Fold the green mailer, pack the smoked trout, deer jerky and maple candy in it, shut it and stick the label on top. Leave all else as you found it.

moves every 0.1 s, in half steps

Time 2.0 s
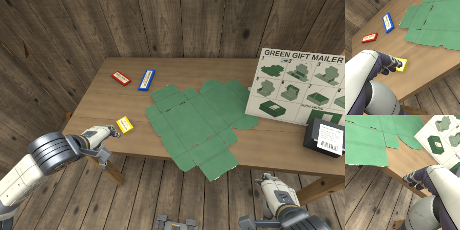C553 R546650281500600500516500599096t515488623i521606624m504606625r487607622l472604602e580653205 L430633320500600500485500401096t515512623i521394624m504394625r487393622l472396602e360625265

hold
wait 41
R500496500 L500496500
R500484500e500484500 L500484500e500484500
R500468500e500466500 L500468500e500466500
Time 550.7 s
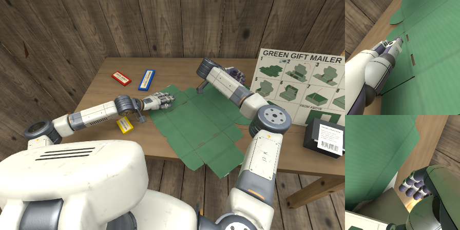C553 R560659406583545466513542590057t515511624i521583626m504583625r488583621l472585609e557624330 L461685397519597515424524440028t555396574i527357597m504350606r482355597l460378585e357639341

hold
hold
hold
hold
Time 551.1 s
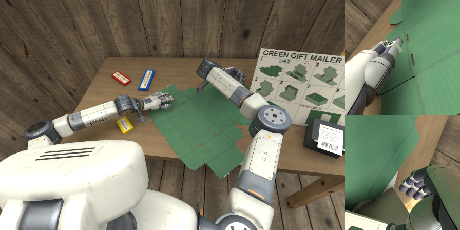C553 R560659406583545466513542590057t515511624i521583626m504583625r488583621l472585609e557624330 L461685397519597515424524440028t555396574i527357597m504350606r482355597l460378585e357639341

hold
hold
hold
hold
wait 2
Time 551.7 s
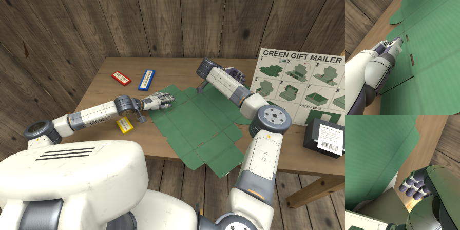C553 R560659406583545466513542590057t515511624i521583626m504583625r488583621l472585609e557624330 L461685397519597515424524440028t555396574i527357597m504350606r482355597l460378585e357639341

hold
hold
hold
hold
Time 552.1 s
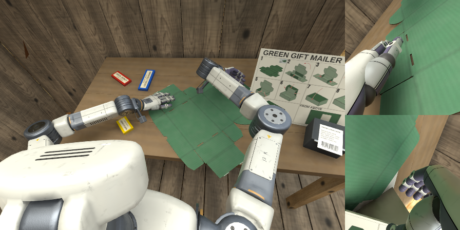C553 R560659406583545466513542590057t515511624i521583626m504583625r488583621l472585609e557624330 L461685397519597515424524440028t555396574i527357597m504350606r482355597l460378585e357639341

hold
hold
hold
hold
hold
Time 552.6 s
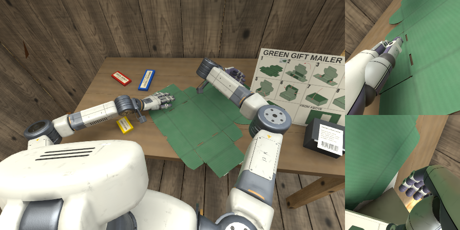C553 R560659406583545466513542590057t515511624i521583626m504583625r488583621l472585609e557624330 L461685397519597515424524440028t555396574i527357597m504350606r482355597l460378585e357639341

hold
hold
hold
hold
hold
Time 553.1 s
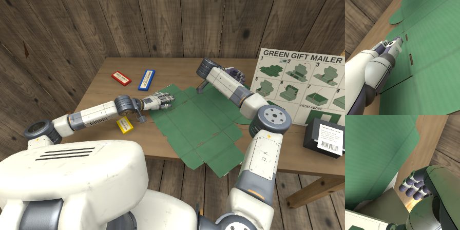C553 R560659406583545466513542590057t515511624i521583626m504583625r488583621l472585609e557624330 L461685397519597515424524440028t555396574i527357597m504350606r482355597l460378585e357639341

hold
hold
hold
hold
